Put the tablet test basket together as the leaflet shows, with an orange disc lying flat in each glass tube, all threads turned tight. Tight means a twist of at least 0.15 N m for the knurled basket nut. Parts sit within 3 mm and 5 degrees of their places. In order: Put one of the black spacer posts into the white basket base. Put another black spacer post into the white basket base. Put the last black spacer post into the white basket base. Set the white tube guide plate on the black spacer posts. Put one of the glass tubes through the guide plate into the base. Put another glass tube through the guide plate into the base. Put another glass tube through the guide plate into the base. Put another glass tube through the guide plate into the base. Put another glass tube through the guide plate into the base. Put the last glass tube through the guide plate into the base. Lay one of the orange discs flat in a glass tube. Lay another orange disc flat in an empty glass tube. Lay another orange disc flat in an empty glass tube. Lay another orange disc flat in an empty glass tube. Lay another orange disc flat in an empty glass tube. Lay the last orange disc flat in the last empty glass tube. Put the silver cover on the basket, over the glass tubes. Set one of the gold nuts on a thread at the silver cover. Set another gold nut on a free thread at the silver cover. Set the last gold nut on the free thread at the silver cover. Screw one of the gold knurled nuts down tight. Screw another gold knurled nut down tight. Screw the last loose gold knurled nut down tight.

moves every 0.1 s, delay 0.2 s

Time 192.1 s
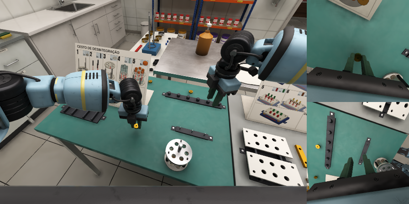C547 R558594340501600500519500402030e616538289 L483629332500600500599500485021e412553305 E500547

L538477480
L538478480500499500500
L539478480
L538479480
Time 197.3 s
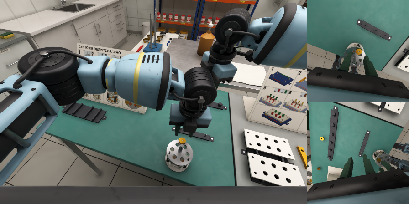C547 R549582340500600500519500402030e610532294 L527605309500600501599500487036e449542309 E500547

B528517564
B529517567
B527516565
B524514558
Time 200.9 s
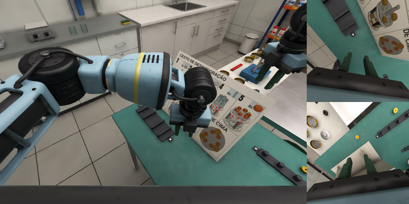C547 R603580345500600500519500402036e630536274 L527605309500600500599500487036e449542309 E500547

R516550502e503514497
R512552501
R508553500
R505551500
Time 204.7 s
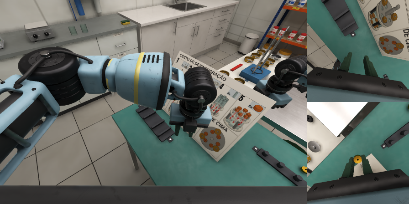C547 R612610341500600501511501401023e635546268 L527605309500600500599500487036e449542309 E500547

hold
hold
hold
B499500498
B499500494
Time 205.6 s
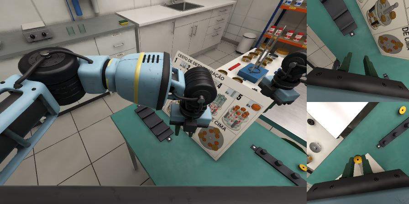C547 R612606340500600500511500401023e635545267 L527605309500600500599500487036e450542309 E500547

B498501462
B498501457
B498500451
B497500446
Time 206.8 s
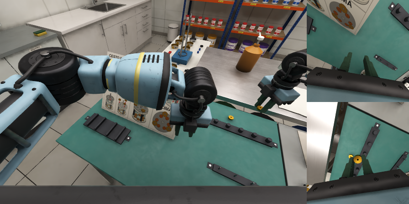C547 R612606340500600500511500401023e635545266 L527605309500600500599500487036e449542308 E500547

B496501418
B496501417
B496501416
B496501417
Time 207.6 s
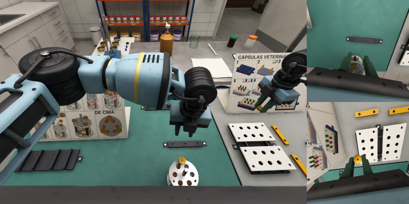C547 R612606340500600500511500401023e635545267 L527605309500600500599500487036e449542309 E500547

B496501427
B496501429
B497501433
B497501438
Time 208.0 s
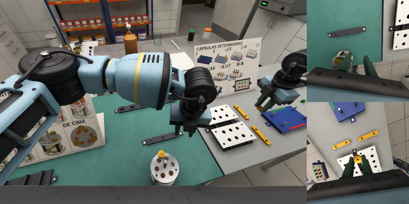C547 R612606340500600500512500401023e635545267 L527605309500600500599500487036e449542308 E500547

B497500442
B497500447
B498501452
B498501458
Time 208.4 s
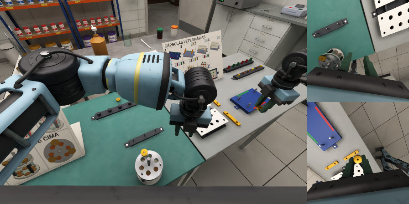C547 R612606340500600500512500401023e635545267 L527605309500600500599500487036e450542308 E500547

B498500464
B498500470
B499500476
B499500483
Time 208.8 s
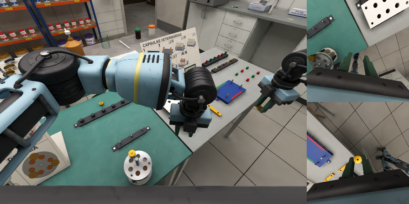C547 R612606340500600500512500401023e636545267 L527605309500600500599500487036e450542308 E500547

B499500489
hold
hold
hold
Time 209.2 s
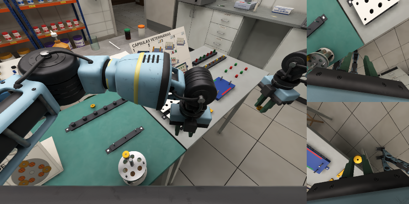C547 R612606340500600500512500401023e635545267 L527605309500600500599500487036e449542308 E500547

hold
hold
R489500495 L491500507
R476499490 L481500516
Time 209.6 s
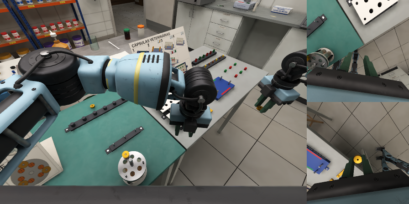C547 R612606340500600500511500401023e635545267 L527605309500600500599500487036e449542308 E500547

R464499486 L471500523
R455499483 L463500527
R452499481 L459500529
R452499481 L458500527
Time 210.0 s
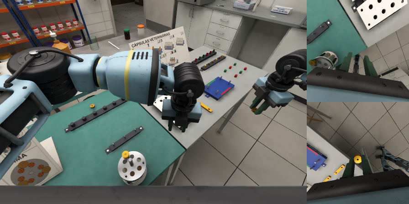C547 R603606336500600500511500401021e635545267 L520605315500600500599500487036e442542309 E500547

R452499480e492497513 L456501525
R452499480 L455501522
R452498481 L455500520
R451499481 L453500519
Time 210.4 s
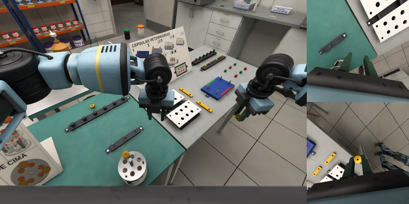C547 R581605327501600500512500401021e633545271 L501605327500600500599500487036e425542309 E500547

R452499481 L453500516
R452499480500499501500e478498524 L452500514
R452499480e475497525 L451500511
R452499481e471499527 L453500509
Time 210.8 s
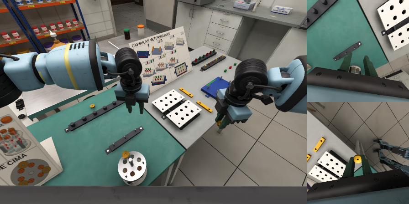C547 R560605319501600500511500401021e626545280 L481606336500600500599500487036e409542305 E500547

R452499481e467500528 L464501506
R452499481e464500527 L477500503
R452498481e460500525 L489499501
R452499480e457500524 L496500501
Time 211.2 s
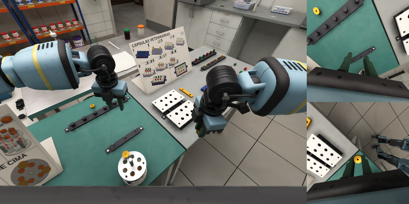C547 R539604311500600500512500401021e613544292 L461606340501600500599499487036e396543299 E500547

R452499480
R453500481 L500501500
R452498481
R453499481
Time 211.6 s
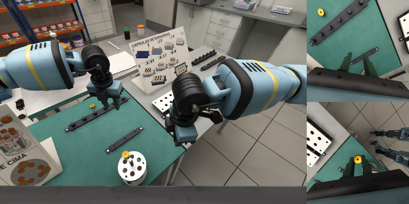C547 R518604302501600500512500401021e594544303 L458606340500600499599500487036e394543297 E500547

R458499483
R466499486
R478500491
R488500495
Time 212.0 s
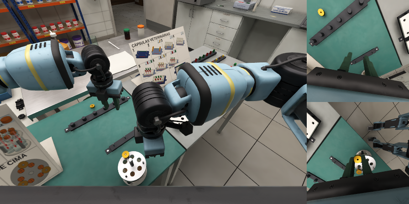C547 R498603294501600500512500401021e573545308 L458605340500600500599500487036e394542297 E500547

R494500498
R496500499
hold
hold
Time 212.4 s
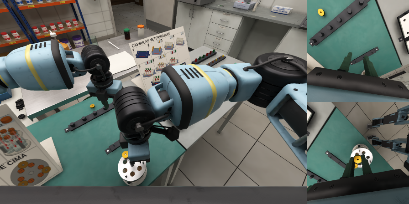C547 R491603291500600500512500401021e565545309 L458606340500600500599500487036e394542297 E500547

hold
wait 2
R503500496
R505502493
R504508496
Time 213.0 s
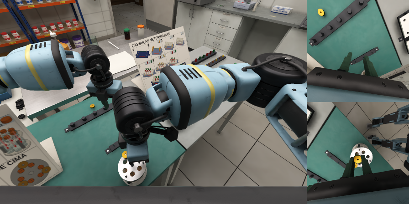C547 R490603291500600500512500401021e565545309 L458606340500600500599500487036e394542297 E500547

R502514499
R500517500
R500516500
R500512499
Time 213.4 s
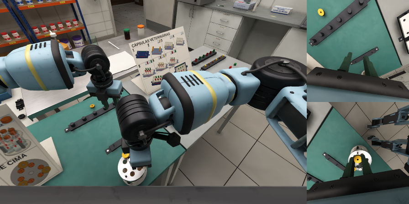C547 R492608290500600500512500401021e566547309 L458606340500600500599500487036e394542297 E500547

R500508500
R500506500
R500507501e500500500
R500507501
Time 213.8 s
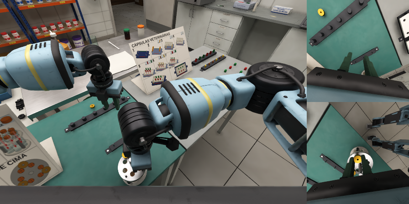C547 R492613290500600500512500401021e566550309 L458605340500600500599500487036e394542297 E500547

R500506500
R500507500
R500506500
R500504500
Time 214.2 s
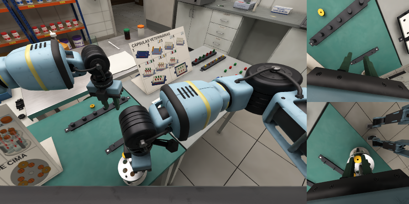C547 R492616290500600500512500401021e565551308 L458606340500600500599500487036e394542297 E500547

hold
R501502500
hold
hold
R501502500500500500515
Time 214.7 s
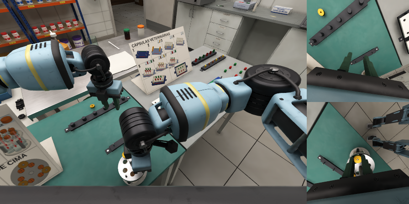C547 R492617290500600500512500401021e565552308 L458606340500600500599500487036e394542297 E500547

hold
hold
hold
R500497500 L496502502501499500500
R500492500 L489507508500496500500
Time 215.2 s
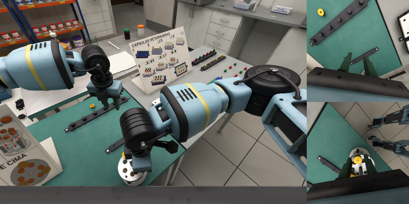C547 R492617290500600500512500401036e565552308 L458606340500600500599500487036e394542297 E500547

R503485502 L481512515500491500500
R509478507 L472518521500488500500e494505496
R518474513 L466521526500486500500
R528474519 L466521527500485500500
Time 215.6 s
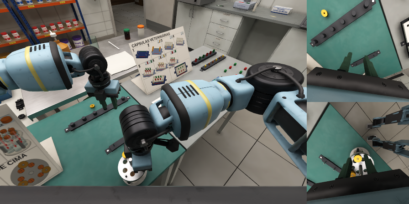C547 R492614290500600500512500401036e566550309 L454608344500600500600500494036e392544297 E500547

R535475523 L465523527500484500500
R536474524 L465522528501485500500
R532477522 L464522527501485500500
R523483516 L464522527501484500500
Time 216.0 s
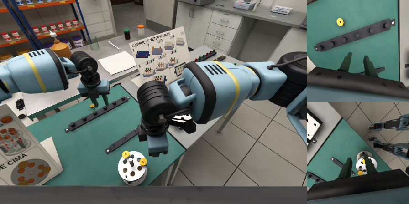C547 R504602298500600500512500401036e580543307 L439618355500600500599500517036e391548296 E500547

R514491509 L467521525500486500500
R505496504 L472517522500489500500
L479513517501491501500
L488507510501494501500
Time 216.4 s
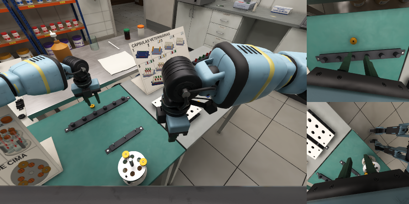C547 R514594305500600500513500401036e591539304 L423628367501600500592500539036e394554297 E500547

R500501500 L495503505
L497502503500499500500
L498502502500499500500
R500500500
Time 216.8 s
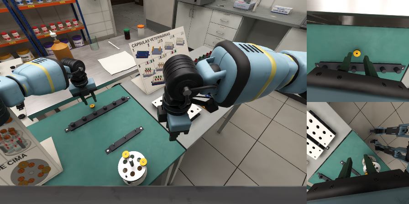C547 R514594305500600500512500401036e591539304 L417631372500600500588500547036e398557299 E500547

hold
hold
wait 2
L501504498500496500500
L501509496500492500500
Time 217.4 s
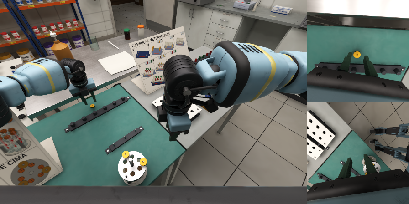C547 R515594305500600500512500401036e591539304 L416632373500600500588500548036e399557299 E500547

L501515496500494500500
L500516499
L500513500
L500507500
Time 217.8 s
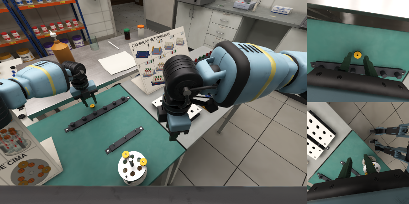C547 R515594305500600500512500401036e591539304 L417635371500600500584500554036e398559299 E500547

hold
L500501500
hold
hold
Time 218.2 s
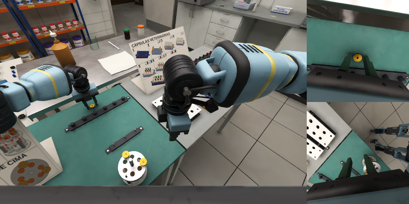C547 R515594305500600500512500401036e591539304 L417639371500600500584500555036e400561299 E500547

L500500500500500500464
hold
hold
hold
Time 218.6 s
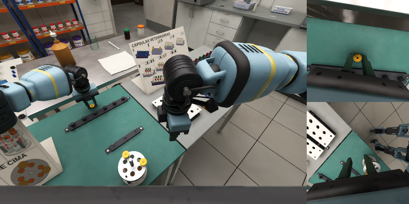C547 R515594305500600500512500401036e591539304 L417639371500600500584500554022e400561299 E500547

L500498499
L501487498
L503476494500501500500
L510473482500503500500
L516477468500506500500
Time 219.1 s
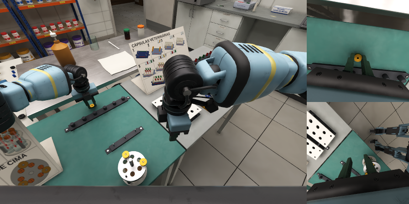C547 R515594305500600500512500401036e591539303 L417637371500600500584500555021e398560298 E500547

L521481460500507499500
L524484456499508499500e476485483
L526486453499509500500
L526486454499508500500
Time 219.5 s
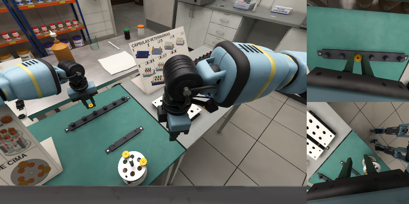C547 R515594305500600500512500401036e591539304 L423627359500600502588499548021e387553292 E500547

L527487454499508500500
L528487454499509500500
L528487455499509500500
L528487455499508500500
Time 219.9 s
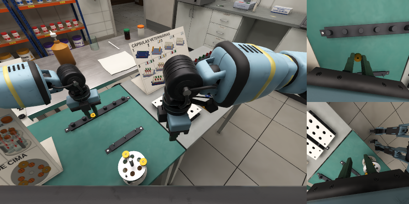C547 R515595305500600500512500401036e591539304 L434621339500600501593500537021e379548286 E500547

L529487456499508500500e502492502
L530486457499509499500
L532486457499509499500
L532487458499509500500
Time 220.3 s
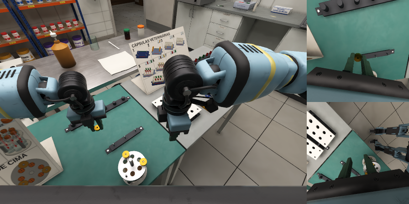C547 R515594305500600500512500401036e591539304 L447615319499600501597500524021e378546285 E500547

L533487459499509500500
L534486460499508500500
L534486460500508500500e532490524
L534487461500508500500e537489524
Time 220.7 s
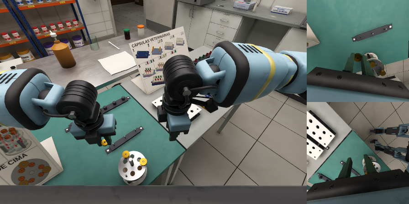C547 R515595305500600500512500401036e591539304 L460608301500600501599500511021e384544291 E500547

L529490466499507500500e536493521
L524493472499506500500e532495516
L514500483499504500500
L506504494
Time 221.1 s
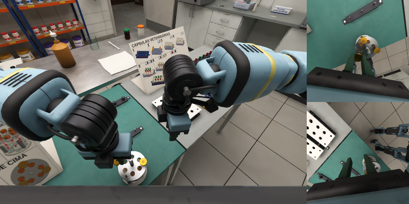C547 R514594305500600500512500401036e591539304 L475602284500600501600500499021e399539300 E500547

L500507499
L499505501
L500503501
hold
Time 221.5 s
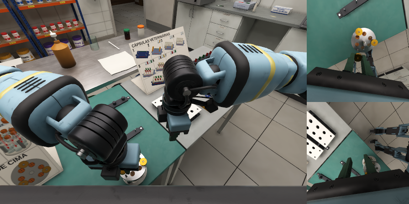C547 R515595305500600500512500401036e591539304 L478604279500600500600500496021e405540303 E500547

hold
hold
hold
L500508500
L500515499
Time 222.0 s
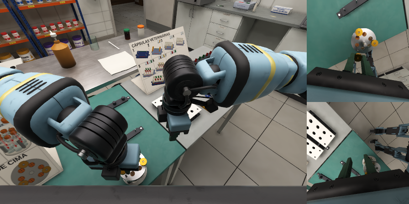C547 R515594305500600500512500401036e591539304 L478605280500600500600500496021e405541303 E500547

L500518499
L500517500
L500513500
L500509499
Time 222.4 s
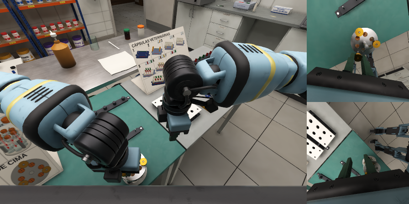C547 R515595305500600500512500401036e591539304 L478610279500600500600500496021e405545303 E500547

L500506500
L500506500
L500507500
L500507500
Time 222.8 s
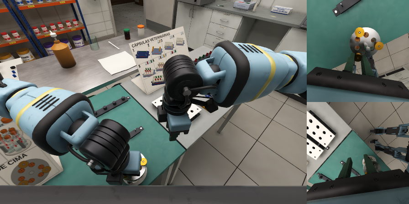C547 R515594305500600500512500401036e591539304 L478615279500600500600500496021e405548303 E500547

L500507500
L500506500
hold
L500502500
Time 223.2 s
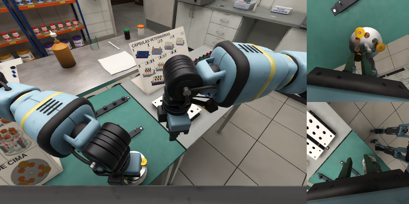C547 R515594305500600500512500401036e591539304 L478618279500600500600500496021e405550303 E500547

hold
hold
R496505497499500507540
R493509495498500513540
R492511494498500516540
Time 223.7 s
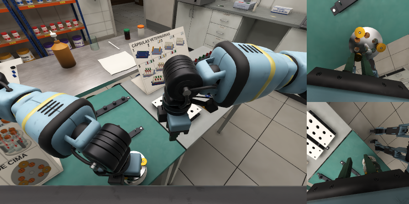C547 R514595305499600500512500401036e591539304 L478618279500600500600500496021e406551303 E500547

R490512493497500518540
R489513492497500519538
R490512492498500519500
R490511493498500519500
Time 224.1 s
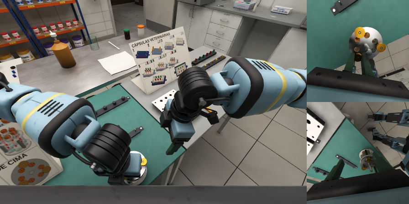C547 R510600302474596496512499401093e600548300 L478618279500600500600500496021e405551303 E500547

R490511493497500519500
R490511493497500518500e519522483
R490511492498500518500e517521482
R491511492498500519500
